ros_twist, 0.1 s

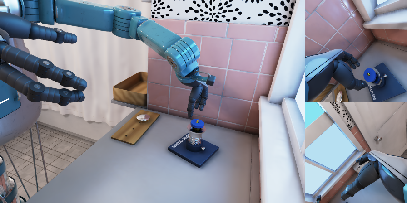R 477 -21 395, 57 75 -33, 67 -66 -34, 96, tips 15 -12 123, 21 106 124, 4 106 125. L 571 385 157, 1 0 -100, -15 -99 0, 49, tips 14 -11 124, 25 -73 126, 6 -76 126. Base. Camera 695 -228 469, -38 82 -43, 90 43 3

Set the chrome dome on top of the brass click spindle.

right_twist: {linear: {x: 0.000, y: 0.000, z: 0.000}, angular: {x: 0.00, y: 0.00, z: 0.00}}
right_gripper: {position: 0.096}
right_thumb: {thumb_x: 0.000, thumb_y: 0.000, thumb_z: 0.000}
right_index: {index_x: 0.000, index_y: 0.000, index_z: 0.000}
right_middle: {middle_x: 0.000, middle_y: 0.000, middle_z: 0.000}
left_twist: {linear: {x: -0.212, y: 0.080, z: -0.018}, angular: {x: 0.01, y: -0.02, z: -0.50}}
left_gripper: {position: 0.069}
left_thumb: {thumb_x: -0.004, thumb_y: -0.010, thumb_z: 0.000}
left_index: {index_x: 0.000, index_y: 0.000, index_z: 0.000}
left_middle: {middle_x: 0.000, middle_y: 0.000, middle_z: 0.000}
cmd_vel: {linear: {x: 0.000, y: 0.000}, angular: {z: 0.00}}
